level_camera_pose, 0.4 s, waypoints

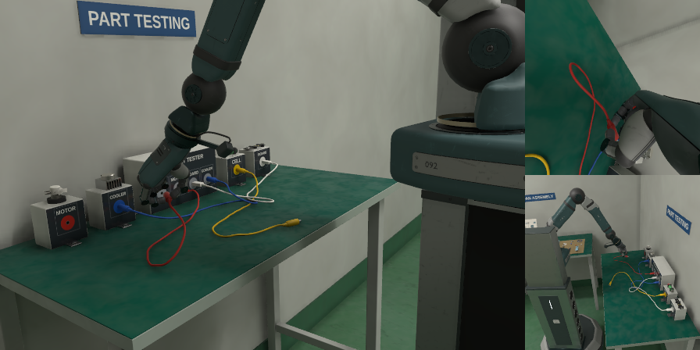R -193 258 879, 0 82 57, -88 28 -39, 2, tips 18 34 106, 18 58 107, 7 45 62. Base. Camera 1148, -1 24 97, 100 3 0
R452564470500582557412528461002t500500500i500500500m500500500 B500500500

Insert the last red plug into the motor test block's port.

R429565468498578562433545441000t502514492i502488493m500499501 B500500499
